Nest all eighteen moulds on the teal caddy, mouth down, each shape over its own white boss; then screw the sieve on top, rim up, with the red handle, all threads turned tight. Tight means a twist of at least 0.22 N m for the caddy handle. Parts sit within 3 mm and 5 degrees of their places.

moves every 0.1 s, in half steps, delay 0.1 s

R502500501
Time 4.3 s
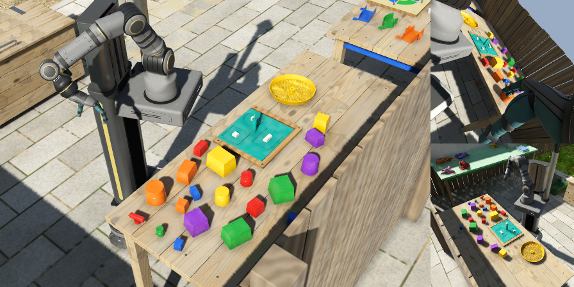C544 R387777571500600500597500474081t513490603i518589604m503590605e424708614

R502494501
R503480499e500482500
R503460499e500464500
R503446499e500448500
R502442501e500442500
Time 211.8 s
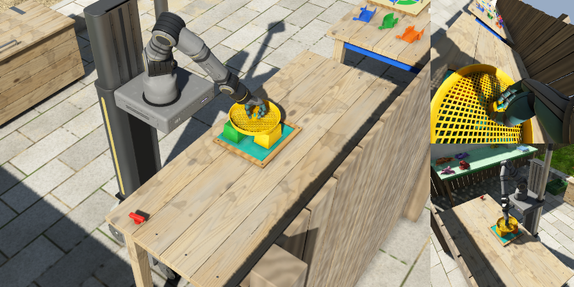C544 R531810610500600502597499526020t513524605i518557605m503555605e458702588

Rt500498500i500502500m500503500
Rt500494500i500505500m500506500
Rt500491500i500508500m500508500
Rt500493500i500505500
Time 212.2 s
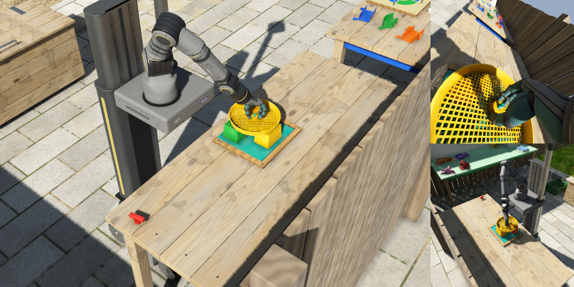C544 R531810610500600502597499526028t513520605i518561606m503560605e458702588

hold
hold
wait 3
R501468498
R499438496t500504500i500497500m501497500
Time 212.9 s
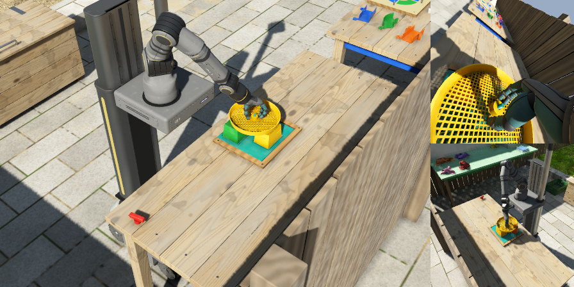C544 R531810610500600502597499526038t513515605i518565606m503565605e458702588

R495410484500506500500t500506500i500495500m501495500
R486404464500514500500i500495500
R472432429500526500500t500502500i500499500m499500500
R460470398501536503500t500507499i500496499m500498500
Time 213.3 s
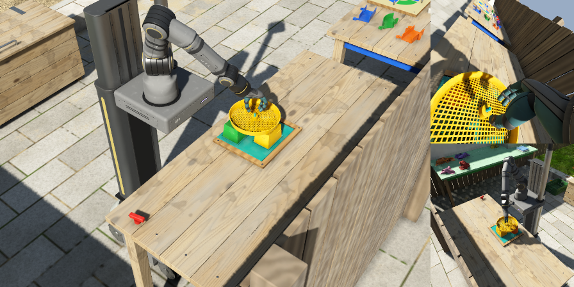C544 R530799608500600502597499523029t513519605i518561606m504561605e449697592

R453498375501546503500t500501500i500498500
R449512367502550501500t500505499i500496500
R445516366500550500500t500498500i500499500
R442518369500550500500
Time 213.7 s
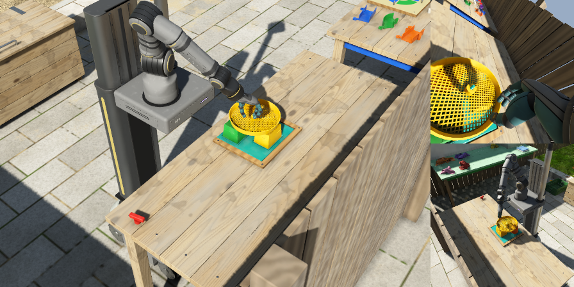C544 R524795591500600502600500502023t513523604i518558605m504559605e440696594

R441520373497550501500i500501500
R438520376497552501500
R437518380497552501500
R433518383499552502500
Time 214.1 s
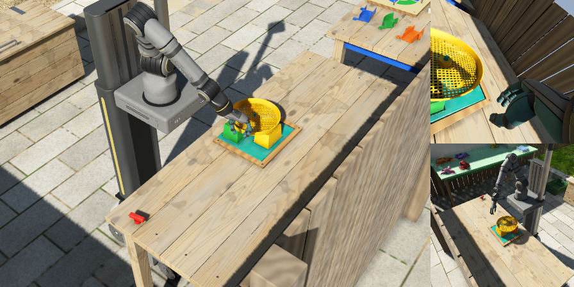C544 R514799570501600502597500474024t513521604i518558605m504559605e436697593

R432518389499552502500
R430518393499552502500
R427518398497552501500
R426518402497550501500
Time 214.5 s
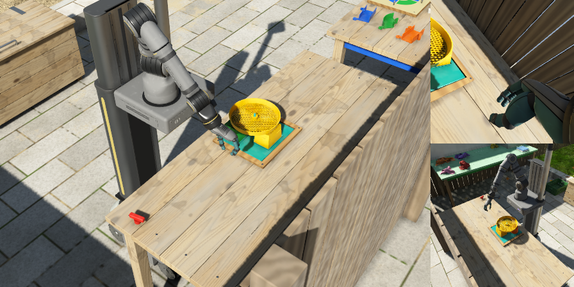C544 R504802552501600502585501448025t513521604i518558605m504559605e436697593

R423518405497550501500
R421518409499550502500
R418518414499552502500
R417518418499552502500
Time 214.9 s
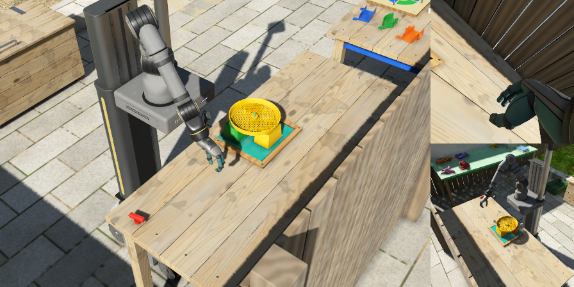C544 R492805537501600501568501427025t513521604i518558605m504559605e438698591

R413518423499552502500
R412518427499550502500
R410518431497550501500
R407518434497552501500
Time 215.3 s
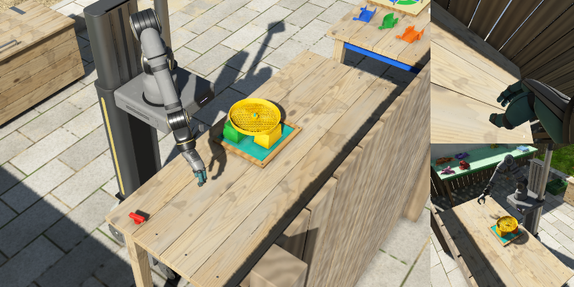C544 R479808524501600502545501410025t513521604i518558605m504559605e441699589

R406518438497552501500
R403518443499552502500
R401518449499550502500
R398518452499550502500
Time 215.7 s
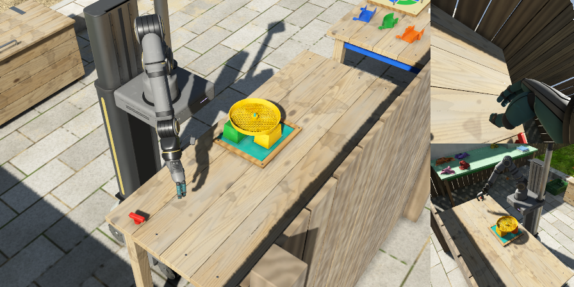C544 R464811514501600501518501402025t513521604i518558605m504559605e444701585

R396518456499550502500
R393518459499552502500
R393518461499552502500
R394518463497550501500
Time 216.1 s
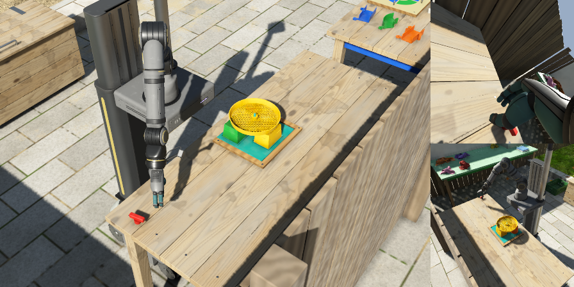C544 R447814507501600501490501400025t513521604i518558605m504559605e448705581

R407524469499544502500
R425528477499534502500
R452526485499522502500
R475518492
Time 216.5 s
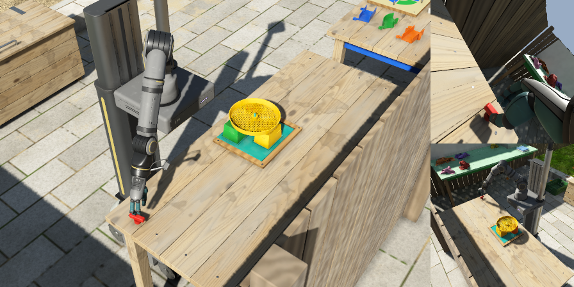C544 R432817502500600501466501406025t513521604i518558605m504559605e451710576

R490510497
hold
hold
hold
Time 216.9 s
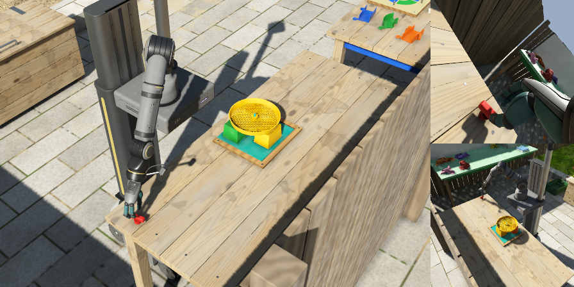C544 R429820501500600500461500408025t513521604i518558605m504559605e452713574

hold
hold
R502500501
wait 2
R502510501500502500500
R501522503500504500500t500503500i500497500m500498500
R502536501t500505500i500495500m500495500
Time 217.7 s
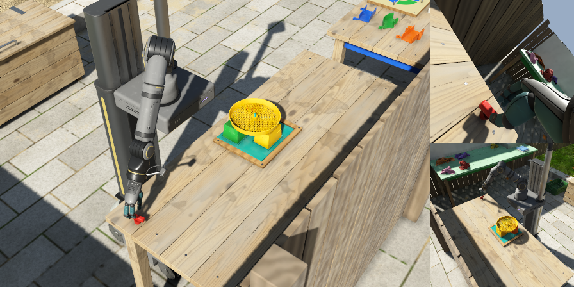C544 R429821501500600500461500408025t513521604i518558605m504559605e452713574

R502542501i500495500
R500534500t500504500i500495500m500495500e480516483
Rt500504500i500495500m500495500e482508490
Rt500504500i500499500m500495500
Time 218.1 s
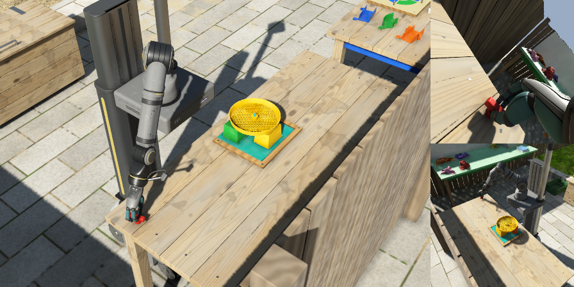C544 R429826501500600500460500409015t513526604i518552605m504553605e451716571

Rt500501500i500499500m499500500
Rt501508498i500495498m500499499
Rt501515495i499490497m500496498
R504498501500498500500t502519493i499487495m500494497
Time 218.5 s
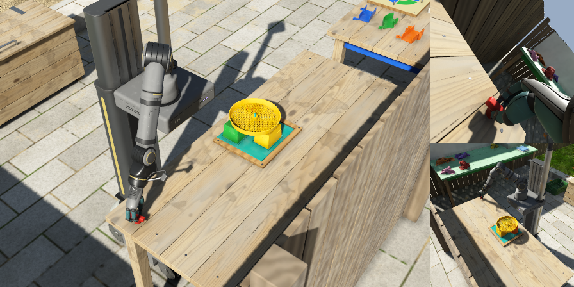C544 R429827501500600500460500409012t513527605i518551605m503552605e450716570

R517486505500492500500
R536472511500482500500t502518493i500487495m500493497
R561466519500470500500m501494498
R580468525500460500500
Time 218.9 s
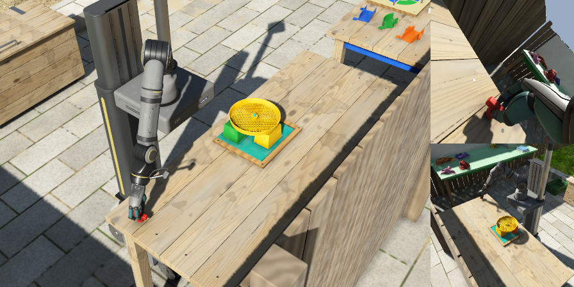C544 R432825502500600500465500406011t513528604i518551605m503551605e449715572

R594472529500454500500
R599474533500452500500
R602476536501450498500
R601476538501450498500
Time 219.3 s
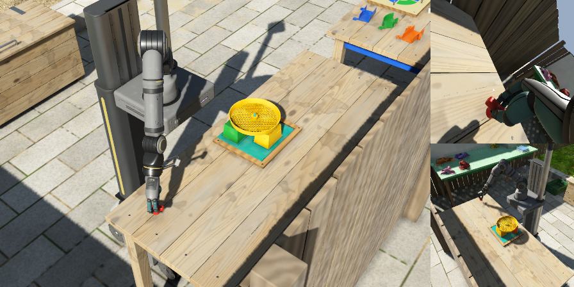C544 R447820507500600500488500401011t513528604i518551605m504552605e446709576

R598476541501450498500
R598476543500448500500
R594476548500448500500
R593478552500448500500
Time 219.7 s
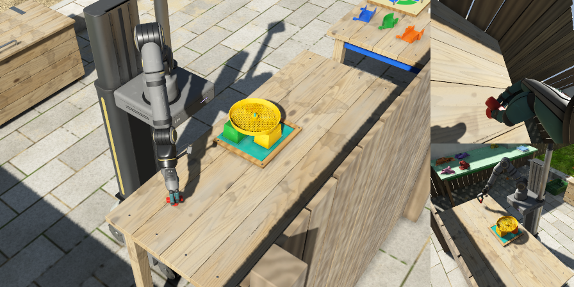C544 R462817513500600500516500401011t513528604i518551605m504552605e444705580

R590478555500450500500
R589478559501450498500
R586476562501450498500
R584476566501450498500
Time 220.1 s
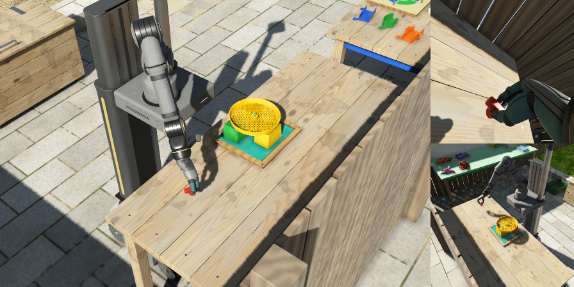C544 R477813522500600500543500410011t513528604i518551605m504552605e442702584

R581476569500450500500
R580478573500450500500
R576478578500448500500
R575478582500448500500
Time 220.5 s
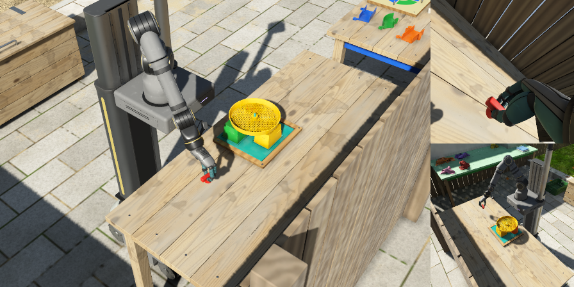C544 R490809533500600500566500425011t513528604i518551605m504552605e440700587

R572476585500448500500
R572478587502450501500
R570478593503450499500
R567478596503450499500
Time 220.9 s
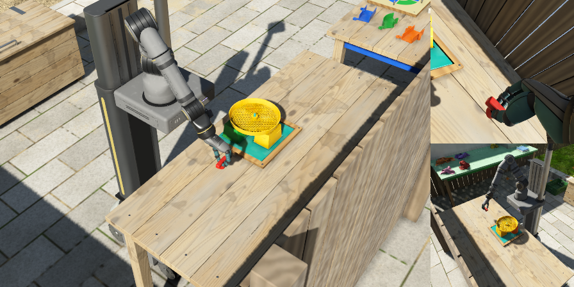C544 R501806547499600500584500446011t513528604i518551605m504552605e437699589

R564478599501450498500
R562478603500450500500
R561478607500450500500
R558478610500448500500
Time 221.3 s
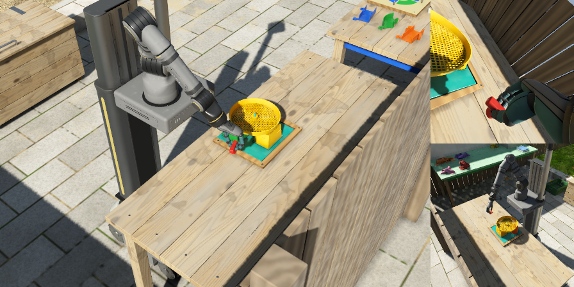C544 R511802563500600500596500471011t513528604i518551605m504552605e436699590

R555476615503448499500
R553476619503450499500
R552476623503450499500
R550478624500450500500
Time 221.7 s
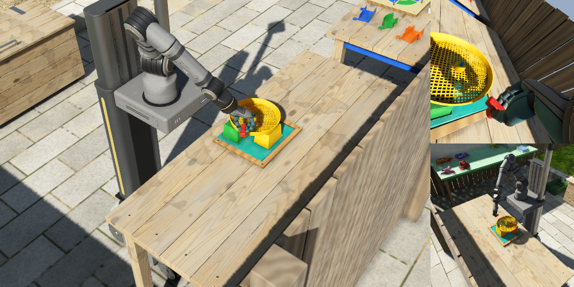C544 R520799581500600500600500498011t513528604i518551605m504552605e437698590

R549478626500450500500
R548480624500450500500
R540490609502456501500
R532502587503464499500
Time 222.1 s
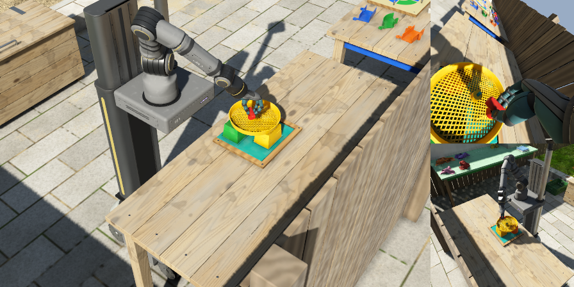C544 R528795601500600499597500526011t513528604i518551605m504552605e442698590

R521508555
R510508528
R503506509500496500500
hold
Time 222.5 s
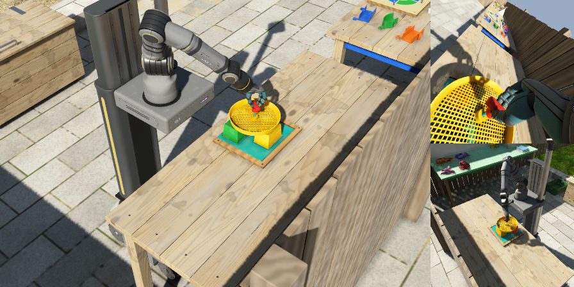C544 R531796610500600500593500537011t513528604i518551605m504552605e448700588

hold
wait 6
R498506499
R496512499503500499500t503518494i499487495m500493497
R496518499
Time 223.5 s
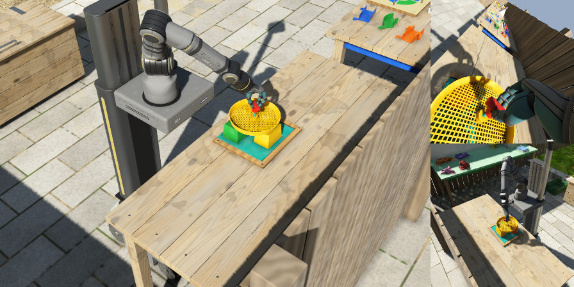C544 R531797610500600500593500538011t513528604i518551605m504552605e449700588

R498520499
R500518500
R500516500
hold
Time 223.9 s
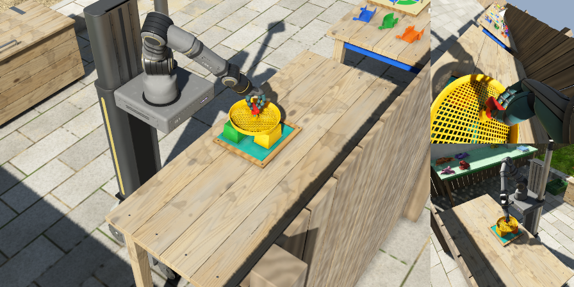C544 R531800611501600501593499538011t514528604i519551605m504551605e450701586

hold
hold
hold
R501504498
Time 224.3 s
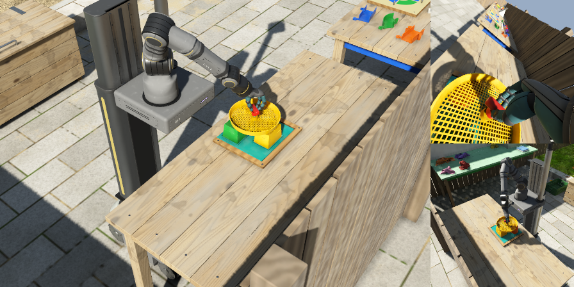C544 R531801611501600501593499538011t514528604i519551605m504551605e451701586

R501508498500502500500
R501508498500516500500
R500506500500532500500
R500502500500544500500
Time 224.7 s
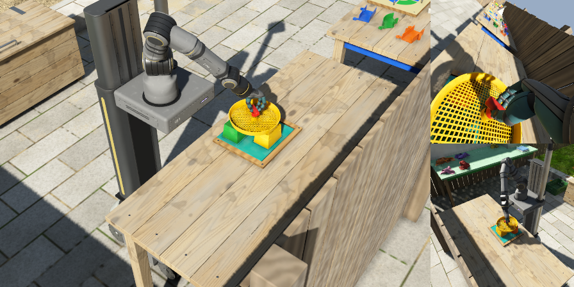C544 R531802610501600501594499534011t513528604i519550605m504551605e452701587

R499502502500550500500
R500502500500554500500
R498502499500554500500
R500502500500554500500
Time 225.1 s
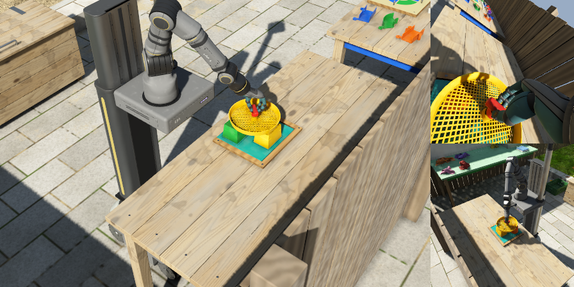C544 R531802611500600501600499508011t512528604i519550605m504552605e456695600

R500502500500554500500
R501500498498554499500
R501500498498552499500t503514495i499491497m500494498
R498502499500540500500t501505499i499497499m500498499
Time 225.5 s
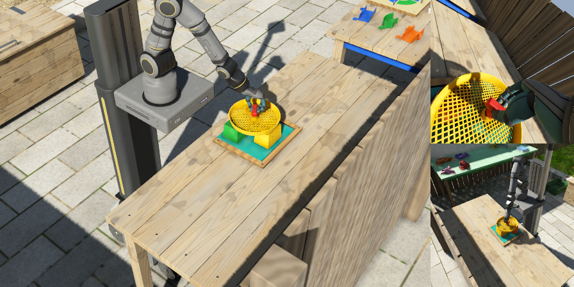C544 R531802611501600500598499479011t512527604i519550605m504552605e459692614

R498502499500524500500t500499500i500501500m500501500
Ri500502500m500501500
Rt501498500i500502500m500502500
Rt501498500i500502500m500502500
